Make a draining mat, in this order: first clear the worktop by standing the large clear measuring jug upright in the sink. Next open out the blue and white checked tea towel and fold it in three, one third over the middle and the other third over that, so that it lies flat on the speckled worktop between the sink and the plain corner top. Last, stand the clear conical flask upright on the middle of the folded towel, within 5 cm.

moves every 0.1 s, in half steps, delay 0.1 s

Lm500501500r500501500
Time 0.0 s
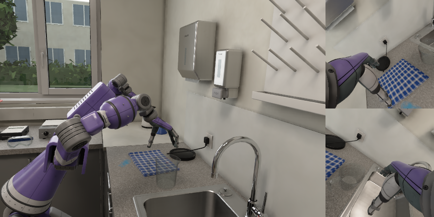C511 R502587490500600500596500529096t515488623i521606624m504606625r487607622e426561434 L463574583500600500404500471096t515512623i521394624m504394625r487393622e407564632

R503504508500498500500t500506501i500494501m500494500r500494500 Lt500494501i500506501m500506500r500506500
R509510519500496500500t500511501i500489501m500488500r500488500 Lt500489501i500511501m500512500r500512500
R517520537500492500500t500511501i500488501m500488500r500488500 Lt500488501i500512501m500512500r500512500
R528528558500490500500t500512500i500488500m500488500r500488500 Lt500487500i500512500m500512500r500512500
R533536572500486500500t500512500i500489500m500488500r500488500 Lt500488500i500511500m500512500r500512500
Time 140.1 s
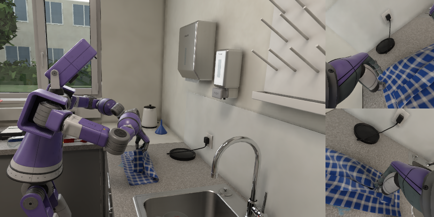C511 R469624560471596498595529507000t512539625i522549625m503552626r487547622e453584485 L455622615502600500404502471026t515474624i521432625m504433625r487432621e368571652

hold
hold
hold
hold
L500500500500500502500
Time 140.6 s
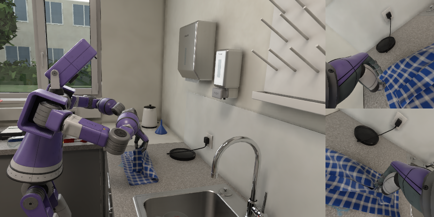C511 R468624560474596498596526508000t512539625i522549625m503552626r487547622e453584485 L455622617501600500404501471026t515474624i521432625m504433625r487432621e368571652

hold
hold
R508502503500500504500
R516506505499500510500
R526510508499500516500
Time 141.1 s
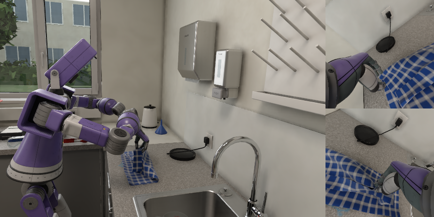C511 R469624561472596498596528507000t512539625i522549625m503552626r487547622e453584485 L455622616500600500404500471026t515474624i521432625m504433625r487432621e368571652

R534512508498500522500 L500500500
R537512509498500524500
R535512510498500522500
R530510508499500518500
R522508506499500514500
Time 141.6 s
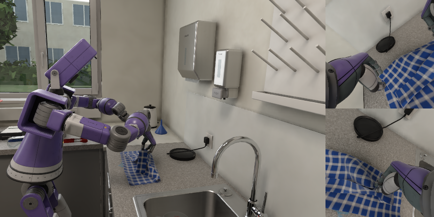C511 R477627563454589496588546507000t512539625i522549625m503552626r487547622e453582491 L455622616500600500404500471026t515474624i521432625m504433625r487432621e368571652

hold
hold
hold
hold
hold
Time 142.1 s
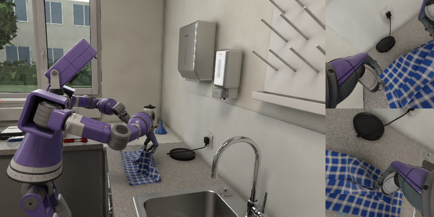C511 R479627563450586496586550507000t512539625i522549625m503552626r487547622e453582494 L455622616500600500404500471026t515474624i521432625m504433625r487432621e368571652

R496508500500498504500
R492516497499496508500
R484524495499494512500
R480530495499494514500
R476532494497492516500
R476530494497492516500
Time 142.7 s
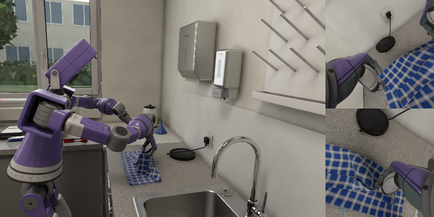C511 R476632562444582493582557510000t512539625i522549625m503552626r487547622e452584494 L455622617500600500404500471026t515474624i521432625m504433625r487432621e368571652

R476528492497494514500
R478526494499494512500
R478526494499494510500
R480524495497494510500
R482520495497496508500
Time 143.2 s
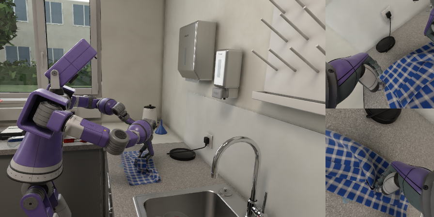C511 R469639561435575488574566513000t512540625i522549625m503552626r487547622e451588494 L455622616500600500404500471026t515474624i521432625m504433625r487432621e368571652

R488514497500498506500e500502498
R494508498
R498502498
hold
hold
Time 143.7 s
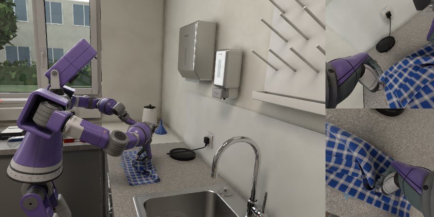C511 R466642560432572486570569514000t512540625i522549625m503552626r487547622e450589494 L455622616500600500404500471026t515474624i521432625m504433625r487432621e368571652

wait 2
L501502486500506500500
L500506470498514500500
L501508450498526502500
L502508438498532502500
L505510430496534502500
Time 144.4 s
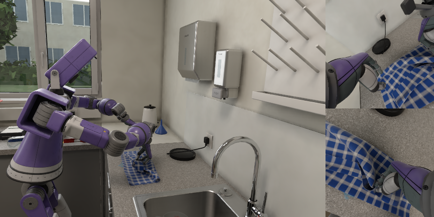C511 R466642560432572486571569514000t512540625i522549625m503552626r487547622e450589494 L455623611500600499402500481026t515474624i521432625m504433625r487432621e370572651

L505510426496536502500e531506490
L503510430496536504500e533504490
L503508432496536502500e533506488
L503512430494536502500
L505510430494534502500
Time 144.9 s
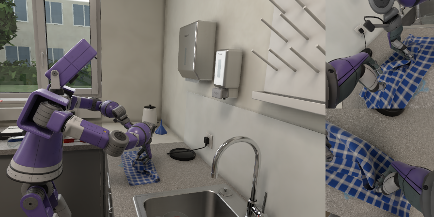C511 R466642560432572486570570514000t512540625i522549625m503552626r487547622e450590494 L456626592497600496401497513026t515474624i521432625m504433625r487432621e378574648

L505518434496530502500
L506526442498524502500
L505534450500520502500
L505538456500516500500
L502536468500510498500
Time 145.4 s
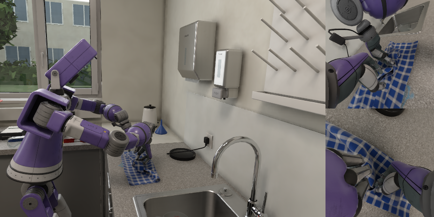C511 R466642560432572486571569514000t512540625i522549625m503552626r487547622e451589494 L458631576494600495407496538026t515474624i521432625m504433625r487432621e387579643

L501532482500506500500
L500528494
L500528498
L500528500
L500528500
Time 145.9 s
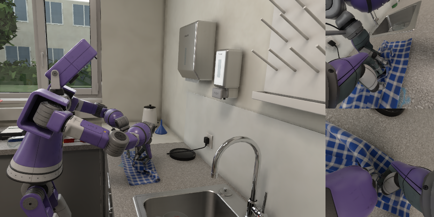C511 R466642560432572486571569514000t512540625i522549625m503552626r487547622e451590494 L458640572494600495410496543026t515474624i521432625m504433625r487432621e389583640

L500522500
L500516500
hold
L500504500
hold
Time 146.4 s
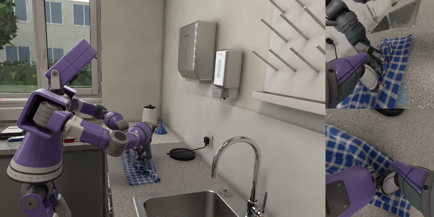C511 R466642560432572486571569514000t512540625i522549625m503552626r487547622e451590494 L458645572494600495410496542026t515474624i521432625m504433625r487432621e389586640

hold
R500494500
R500488498
R502480496
R502476496
R500472496i496480490
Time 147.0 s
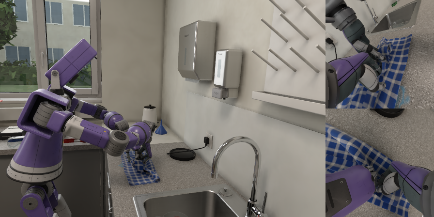C511 R467640559432572486571569514000t512540625i522549625m503552626r487547622e451589493 L458645572494600495410496542026t515474624i521432625m504433625r487432621e389586640

R500472494
R502476494t507534484
R500482498 Li499500500
R500492500
hold
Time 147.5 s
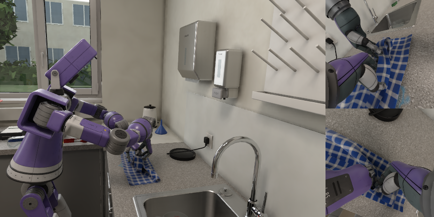C511 R467633558432572486571569514000t512540625i522550626m503552626r487547622e452586492 L458645572494600495410497542026t515474624i521432625m504433625r487432621e389586640

R500500500
Li501500500
hold
L498500496498496504500e506494498
L495500492497490510500
L493500487497484518500
L491502485498480524500
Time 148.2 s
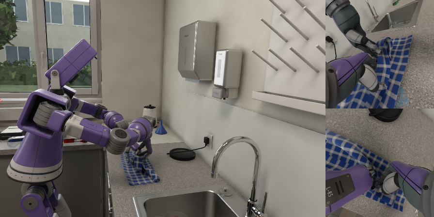C511 R467633558432572486571569514000t512540625i522550626m503552626r487547622e452586492 L457645571491599494408494540026t515474624i521433625m504433625r487432621e390585639

L491500487498478526500
L490500493498478526500
L494498506498478526500
L495498516498478528500
L494496524498478528500
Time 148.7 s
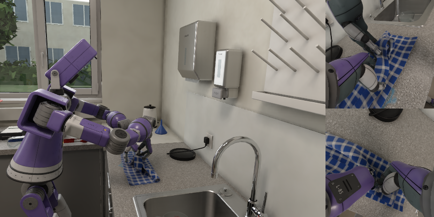C511 R467633558432572486571569514000t512540625i522550626m503552626r487547622e452586492 L454645569471595488406474522026t515474624i521433625m504433625r487432621e395585636

L494496526500478526500
L496496528500480524500
L496498530502484524500
L496500532504488522500
L496500532505488520500
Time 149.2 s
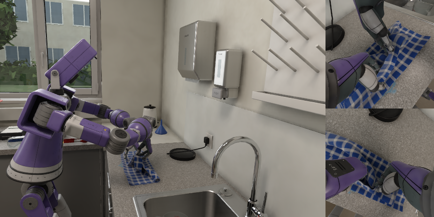C511 R467633558432572486571569514000t512540625i522550626m503552626r487547622e452586492 L452643575452586481412452505026t515474624i521433625m504433625r487432621e397583635

L494500534505488520500
L494498532503488518500
L496498526503492516500
L499500518503494512500
L499502510
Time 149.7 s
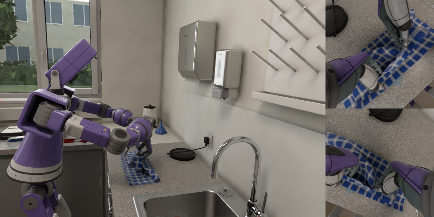C511 R467633558432572486571569514000t512540625i522550626m503552626r487547622e452586492 L451643583440577478422438495026t515474624i521433625m504433625r487432621e398582635

hold
hold
hold
L500500494498498500500
L503500486
L506498478496498498500e508496495
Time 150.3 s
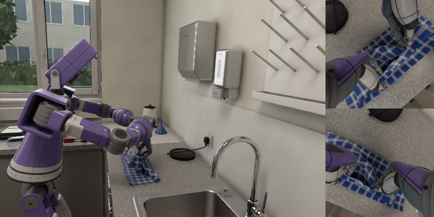C511 R467633558432572486571569514000t512540625i522550626m503552626r487547622e452586492 L450643584439576477424436493026t515474624i521433625m504433625r487432621e398582635

L508498474496496496500
L508498470494494496500
L506500470494494498500
L504500472494496498500
L502500474494496498500
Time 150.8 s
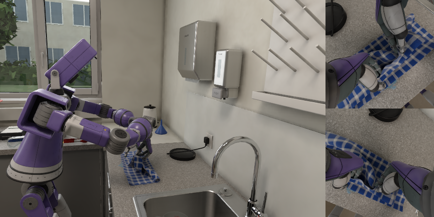C511 R467633558432572486571569514000t512540625i522550626m503552626r487547622e452586492 L452643577441576472422437493026t515474624i521433625m504433625r487432621e400582633

L502500478496496498500
L501500486496498498500
L501500492
hold
hold
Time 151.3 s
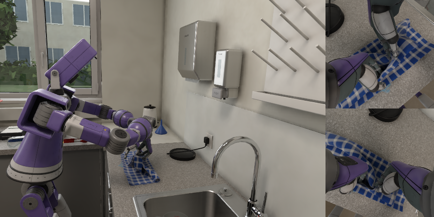C511 R467633558432572486571569514000t512540625i522550626m503552626r487547622e452586492 L453643572443576468421439494026t515474624i521433625m504433625r487432621e400584632

hold
L498500500503500492500t500496500i500505500m500504500r500505500
L496500500503500484500
L494502500504500478500t500496500i500505500m500504500r500505500
L494504502504500476500t500496500i500505500m500504500r500505500
L494502500503502482500i500505500m500504500r500505500
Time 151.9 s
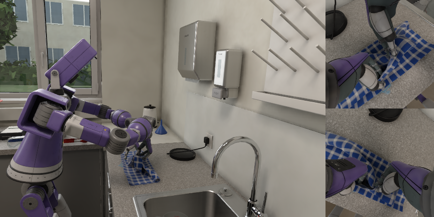C511 R467633558432572486571569514000t512540625i522550626m503552626r487547622e452586492 L452643572451582469416447493018t515470624i521437625m504437625r487437621e397584634

L496500500501500490500t499496500i500505500m500504500r500505500
Lt499496500i500505500m500504500r500505500
L500502500500500498500t500496500i500505500m500504500r500505500
Lt500496500i500506500m500505500r500505500
Lt500496500i500506499m500505500r500505500
